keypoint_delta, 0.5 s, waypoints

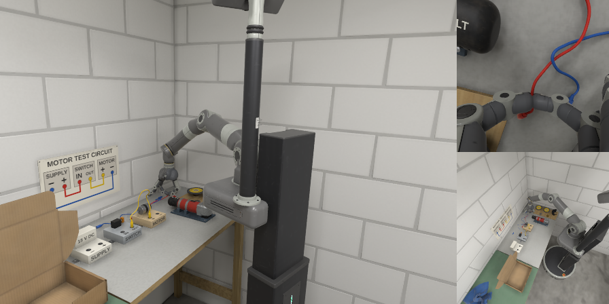R -340 653 1689, -4 100 5, -98 -5 20, 0, tips 0 -11 159, 30 105 172, 0 7 162, -30 105 172. Base. Camera 1561, 1 22 98, 100 -3 0

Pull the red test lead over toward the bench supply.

R520477521484498524484495523t500519486i500503498m500469474r500495502 B500500500
